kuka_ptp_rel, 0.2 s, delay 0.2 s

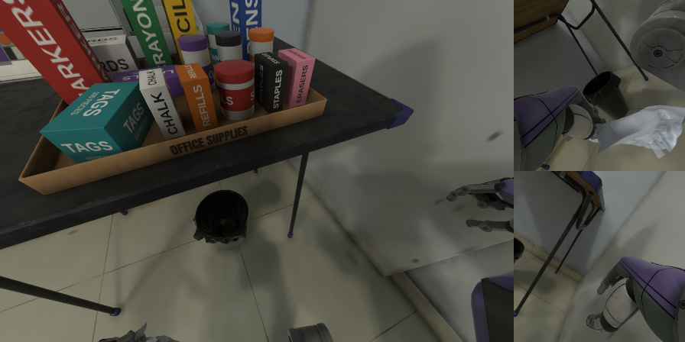R joints -3 32 72 125 93 -65 -34, 363 -470 574, 30 5 -95, 94 16 30, 24, tips 15 20 125, 15 74 126, 6 44 74, -10 40 66. L joints -17 14 27 127 84 -41 -75, 266 268 349, 19 -10 -98, -84 49 -21, 0, tips 11 -43 125, 25 -47 125, 6 -53 127, -10 -43 56. Torso joints 40. Base. Head -11 50. Camera 279 -14 899, 63 -12 -77, -18 -98 0

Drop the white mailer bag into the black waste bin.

L: PTP_REL {A1 5.29, A2 0.30, A3 -4.66, A4 1.68, A5 -8.21, A6 0.87, A7 8.33}
